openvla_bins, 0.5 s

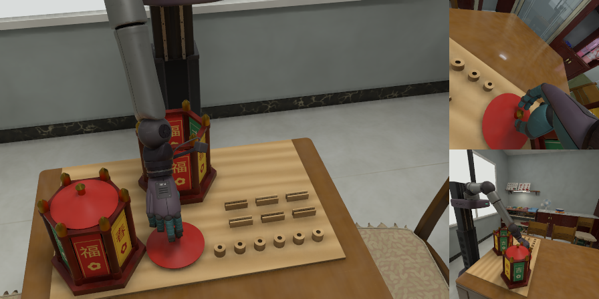R -121 187 1134, 0 75 66, 19 64 -74, 26, tips 15 26 124, 24 65 126, 6 68 125, -10 40 66, -21 39 60. Base. Camera 1756, 0 -76 -65

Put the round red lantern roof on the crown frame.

128 131 131 128 127 129 19 128 133 128 128 121 128 128 121 128 128 128 128 128 128 128 128 128 128
